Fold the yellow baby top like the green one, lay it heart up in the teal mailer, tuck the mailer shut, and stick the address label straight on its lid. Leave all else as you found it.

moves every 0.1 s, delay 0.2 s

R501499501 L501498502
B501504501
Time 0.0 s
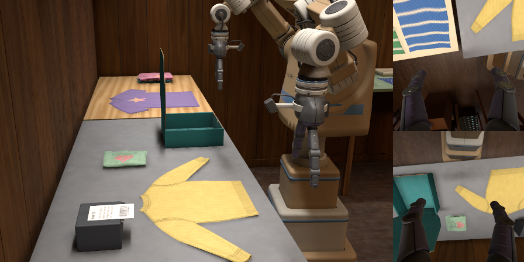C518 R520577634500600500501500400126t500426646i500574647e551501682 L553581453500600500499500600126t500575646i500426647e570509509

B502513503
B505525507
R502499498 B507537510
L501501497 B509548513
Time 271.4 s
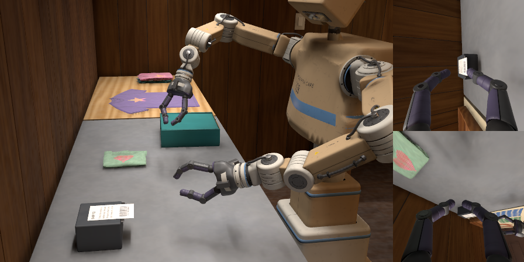C518 R478604605472584453585500448013t500485646i500514646e528534683 L490615503409528530530595504032t500525646i500476646e596565458

hold
hold
L497501501500500501500
L493504501
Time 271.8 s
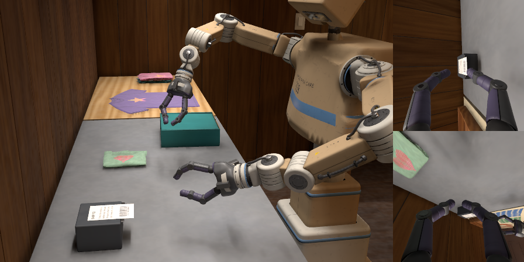C518 R478604605472584454585500448013t500485646i500514646e528534682 L490615503409528530530595504032t500525646i500476646e596565458

L491506501500500502500
L489507501499500503500
L487509501499500503500
L486510501499500503500
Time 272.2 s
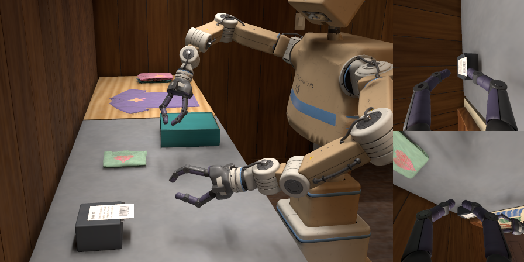C518 R478604605472584454585500448013t500485646i500514646e528534682 L487617503408526530529596505032t500525646i500476646e593567459

L485510501499500503500
L485511501500500503500
L485511501500500503500
L484510501499500503500
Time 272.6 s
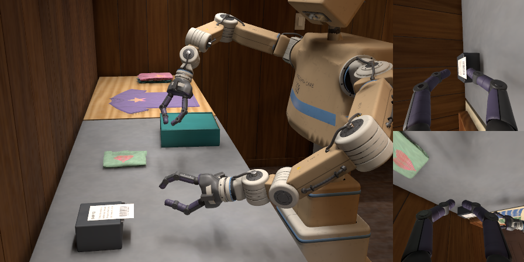C518 R478604605472584454585500448013t500485646i500514646e528533683 L480623503407522530524597503032t500525646i500476646e587572463

L484511501499500503500
L485511501499500503500
L487509501499500503500
L489507501500499503500
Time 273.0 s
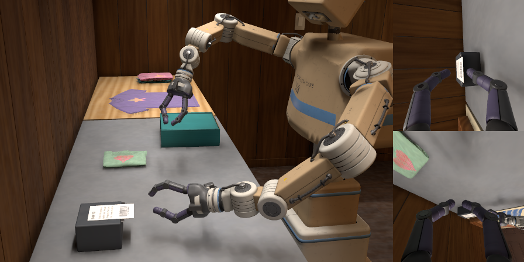C518 R478604605472584454585500448013t500485646i500514646e528533683 L473628503406518530520598503032t500525646i500476646e581579469

L491506501500499502500
L492505501499500502500
L496502501
L499499500
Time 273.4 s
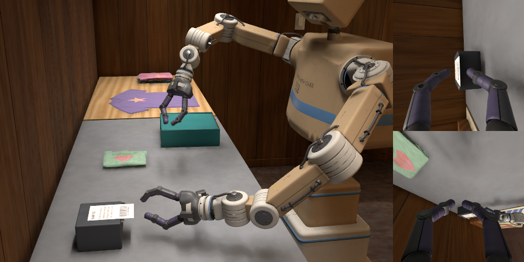C518 R478604605472584453585500448013t500485646i500514646e528533683 L467632503406515530516599502032t500525646i500476646e576585475

hold
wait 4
L502497501
hold
hold
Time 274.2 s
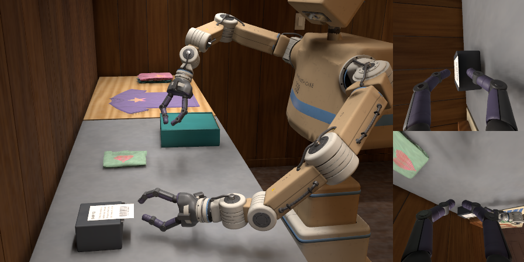C518 R478604605472584453585500448013t500485646i500514646e528533683 L466633503406514530515599502032t500525646i500476646e575586476

hold
L498498500t500495500i500505500
L496499500
L494499500
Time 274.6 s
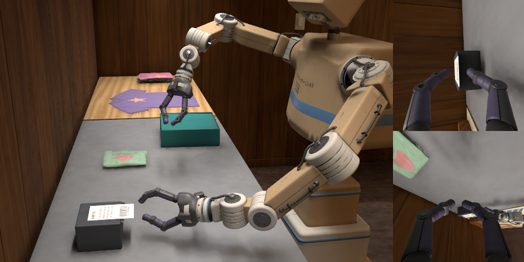C518 R478604605472584453585500448013t500485646i500514646e528533683 L466632503406514530515599502032t500525646i500476646e575586476

L492499499t500498499i500504499
L491499499t500494498i500510497
L491499500t500498499i500503499
L491499500500499500500t500495499i500507498
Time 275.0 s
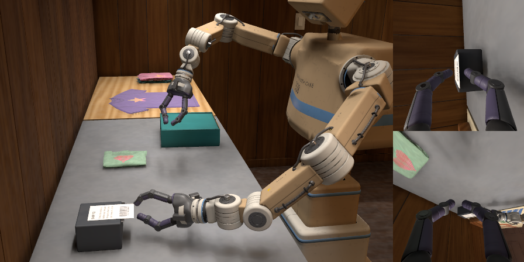C518 R478604605472584453585500448013t500485646i500514646e528533683 L463633502406514530515599502021t500519645i500482646e573587478

L492499499t500503502i500495502
L493499499
L495499500
L498498501
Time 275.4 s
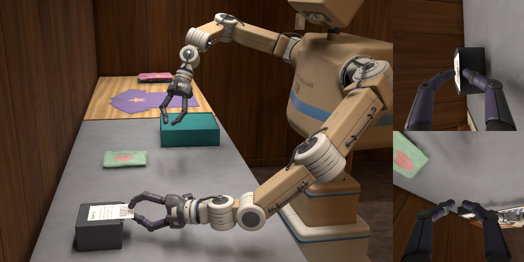C518 R478604605472584453585500448013t500485646i500514646e528533683 L459633501406514530515599502015t500517645i500485645e571589482

L501497500500500500500
hold
hold
Lt500494500i500505500
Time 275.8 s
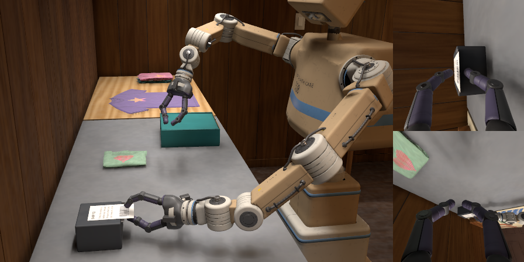C518 R478604605472584453585500448013t500485646i500514646e528533683 L457633501406514530515599502021t500519646i500482647e569590484

hold
Lt500494500i500505500
Lt500494500i500505500
Lt500494500i500505500
Lt500494500i500505500
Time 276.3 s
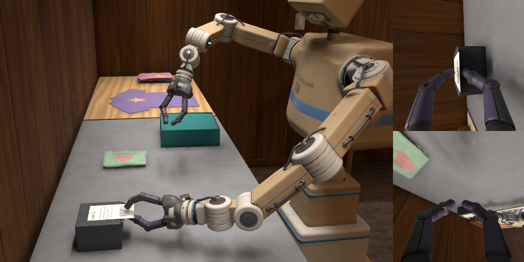C518 R478604605472584453585500448013t500485646i500514646e528533683 L457633501406514530515599502011t500513646i500486647e569590484

Lt500495500i500505500
Li500505500
Lt500499499i500501499
Lt500491496i500513494
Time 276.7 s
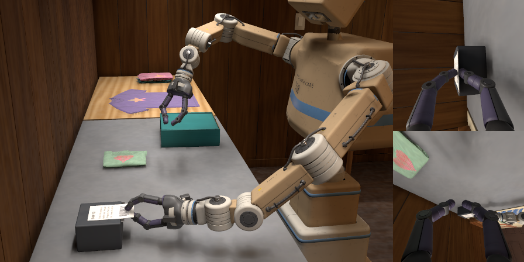C518 R478604605472584453585500448013t500485646i500514646e528533683 L457633501406514530515599502000t500507646i500491647e569590484

Lt500483491i500523487
Lt500478487i500530481
Lt500480488
L502498501t500480488i500530482
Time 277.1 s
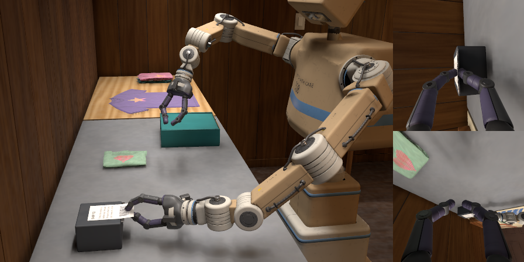C518 R477604605472584453585500448013t500485646i500514646e528533683 L457633501406514530515599502000t500505646i500492646e569590484

hold
Lt500481489
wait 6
L502498501500500499500
L502497501501500497500
L501496501501500496500
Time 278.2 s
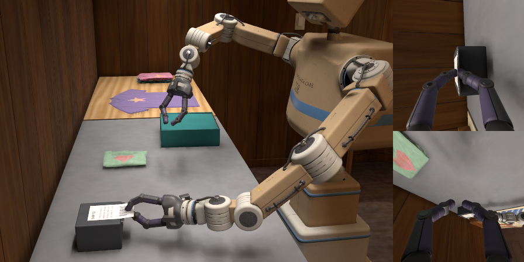C518 R478604605472584453585500448013t500485646i500514646e528533683 L457633501406514530515599502000t500504645i500493646e569590484

L501496501500500495500e495488497
L501495501500500494500
L500495501501500493500
L500494501501500492500
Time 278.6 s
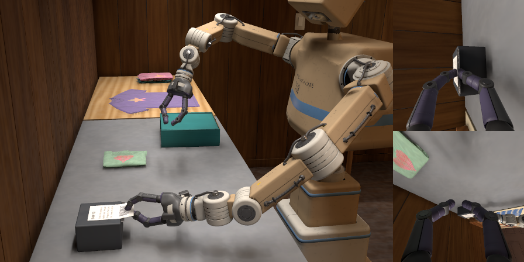C518 R478604605472584453585500448013t500485646i500514646e528533683 L457633501406519530520598503000t500504645i500493646e569586482

L500494501501500492500
L499493501501501492500
L499493501501501492500
L499492501501500491500
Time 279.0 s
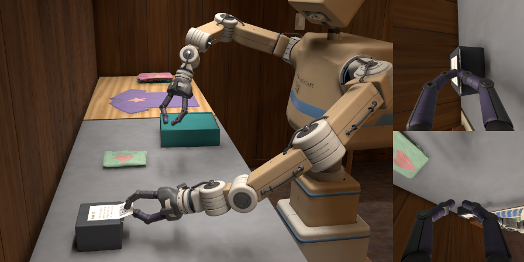C518 R478604605472584453585500448013t500485646i500514646e528533683 L457632501409530530533594505000t500504645i500493646e568580479

L499492501501500491500
L499492501501500492500
L498492501501500492500
L498491501501500493500
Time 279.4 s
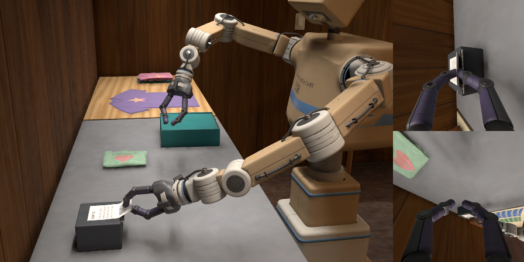C518 R478604605472584453585500448013t500485646i500514646e528533683 L456630501414540531544589506000t500504645i500493646e567573477

L498492501501500494500
L498492500500500495500
L498492500500500495500
L497492501501500495500
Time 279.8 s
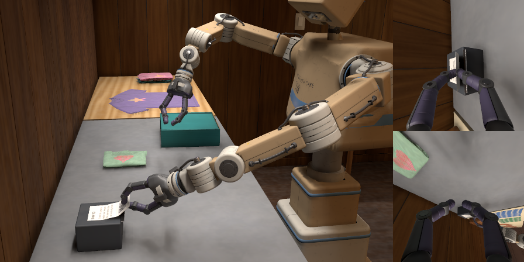C518 R478604605472584453585500448013t500485646i500514646e528533683 L455627501419548532553584507000t500504645i500493646e565568478

L498492501501500496500
L499492501500500496500
L500492501500500496500
hold
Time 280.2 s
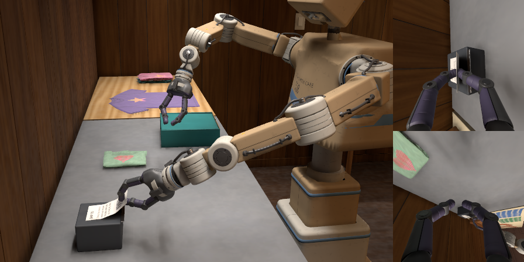C518 R477604605472584453585500448013t500485646i500514646e528533683 L454625501422554532559581508000t500504645i500493646e563565479

L501497500500500499500
hold
hold
L502496502
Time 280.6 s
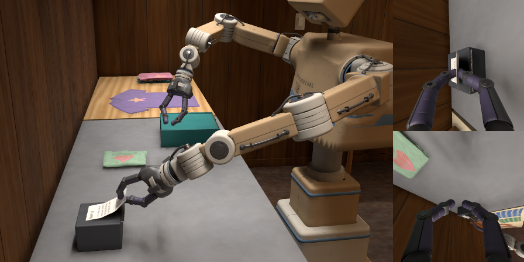C518 R478604605472584453585500448013t500485646i500514646e528533683 L453624501424556532561579508000t500504645i500493646e561563480

L501493502
L501491501
L501491501
L501490501
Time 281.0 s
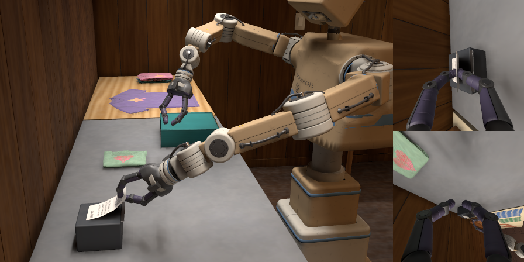C518 R478604605472584453585500448013t500485646i500514646e528533683 L453622501424556533561579508000t500504645i500493646e561563480

L501488501
L501487501
L502486501
L502484501
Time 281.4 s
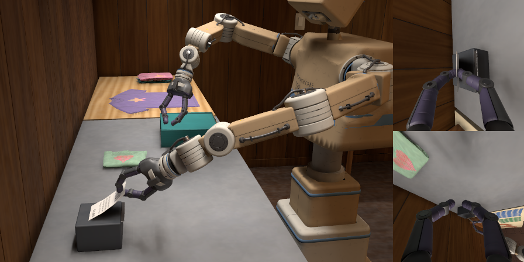C518 R478604605472584453585500448013t500485646i500514646e528533683 L453618501424556532561579508000t500504645i500493646e562560480

L503482502e499489500
L507480506500500501500e503486496
L511476509
L515476512
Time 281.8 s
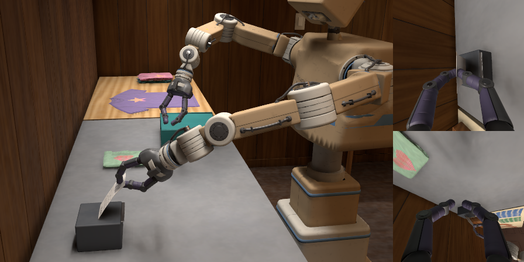C518 R478604605472584453585500448013t500485646i500514646e528533683 L454612501424556532561579508000t500504645i500493646e563556478

L517479515500500501500
L518485518
L518491519500500501500
L519494521
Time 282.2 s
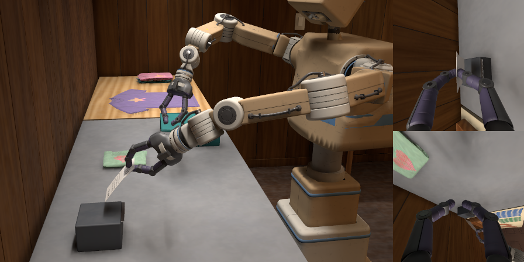C518 R478604605472584453585500448013t500485646i500514646e528533683 L460603506422554532560580508000t500504645i500493646e568550473

L520496524500501501500
L521496526
L522496528500500501500
L522496530499500501500e499496501
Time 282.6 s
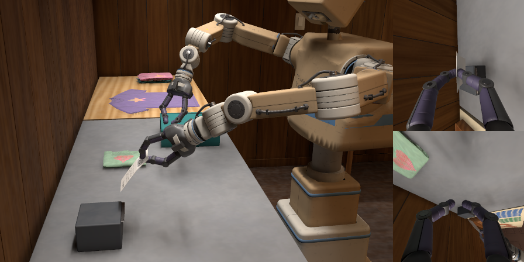C518 R478604605472584453585500448013t500485646i500514646e528533683 L468601515422553532559581508000t500504645i500493646e572549470

L523497531e498496502
L523497533500501501500e496498503
L523497533e493497505
L522498533500500501500
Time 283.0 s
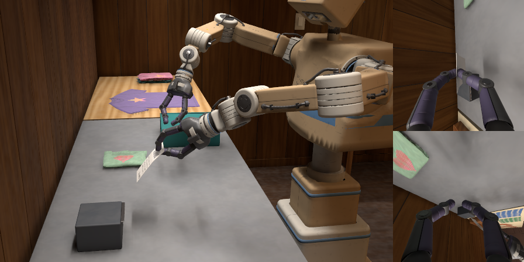C518 R478604605472584453585500448013t500485646i500514646e528534683 L477600528421553532557581508000t500504645i500493646e573548469

L522498532
L522498532
L521498531
L519498530500500501500
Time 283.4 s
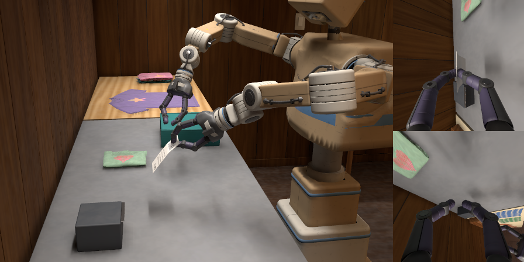C518 R478604605472584453585500448013t500485646i500514646e528533683 L487600542421552532556582508000t500504645i500493646e571547471

L518499528e483493518
L518499526e483493519
L515498522e485494518
L510498514e490498512
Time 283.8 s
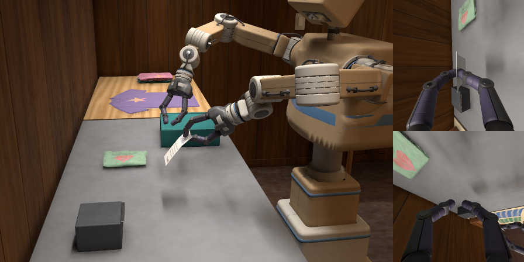C518 R478604605472584453585500448013t500485646i500514646e528534683 L495600554420551532556583508000t500504645i500493646e564545477

Le497498505
hold
L501498500500500501500
hold
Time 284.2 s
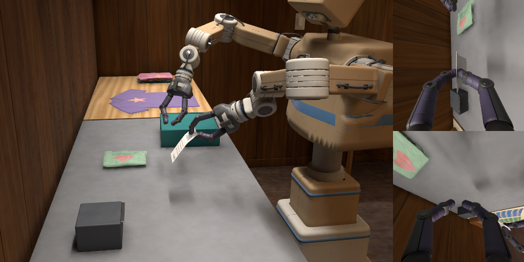C518 R478604605472584453585500448013t500485646i500514646e528534683 L498600559420551532556583508000t500504645i500493646e560543483

hold
hold
B499496500
B498489500
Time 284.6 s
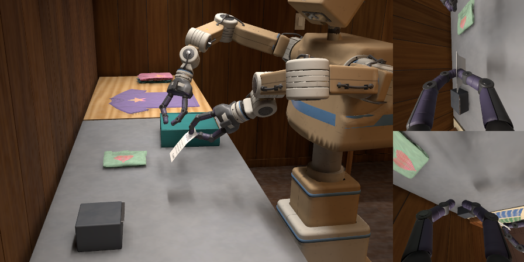C518 R478604605472584453585500448013t500485646i500514646e528533683 L498600559420550532555583508000t500504645i500493646e560543483

L501498502 B497481500
B495474500
B493466499
B492459499
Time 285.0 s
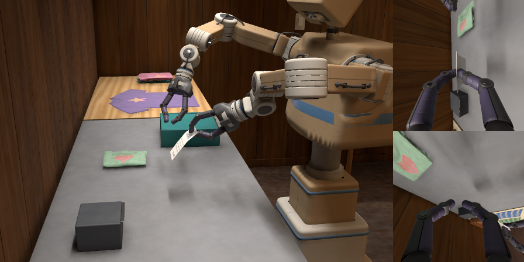C518 R478604610472584454585500448013t500485646i500514646e528533687 L498600564420550532555583508000t500504645i500493646e560543487

B491454499
B490447499
B489442499
B489438499
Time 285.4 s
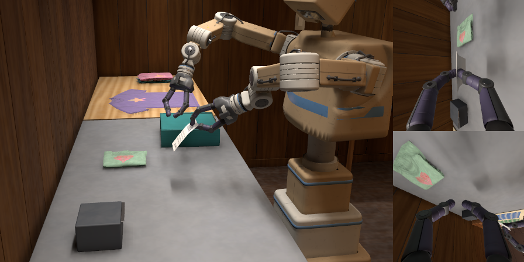C518 R479604630472584454585500448013t500485646i500514646e529533705 L499600583420550532555583508000t500504645i500493646e561543504

B488435499
B487434499
B487431498
B487432498
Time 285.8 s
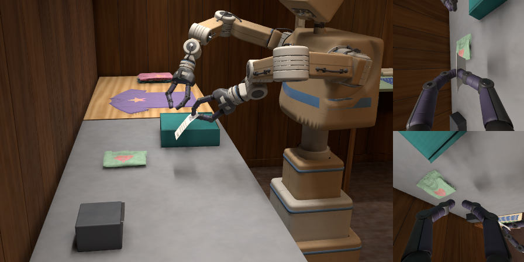C518 R480604658472584454585500447013t500485646i500514646e531533732 L500600612420550532555583508000t500504645i500493646e561543531

B487431499
B487434499
B487434499
B488438499
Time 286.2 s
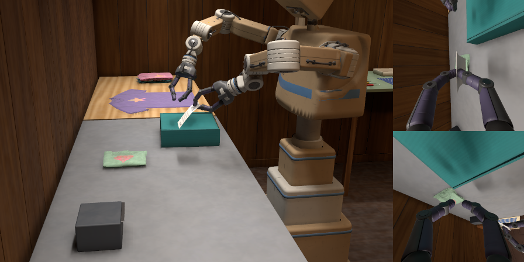C518 R481604685471584454585500447013t500485646i500514646e532534762 L501600639420550533555583507000t500504645i500493646e563543562

B489442499
B490447499
B491452499
B492459499
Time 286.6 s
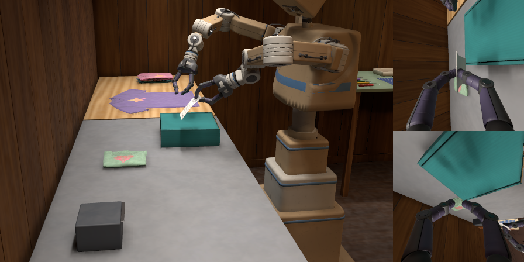C518 R483604713471584454585500447013t500485646i500514646e534534790 L503600667420550533555583507000t500504645i500493646e564543589

B494465499
B495474499
B496481500
B498488500
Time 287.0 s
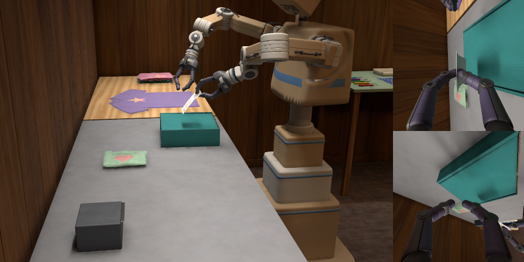C518 R484604734471584454585500447013t500485646i500514646e535534809 L504600687420550533555583507000t500504645i500493646e564543608

hold
hold
hold
hold
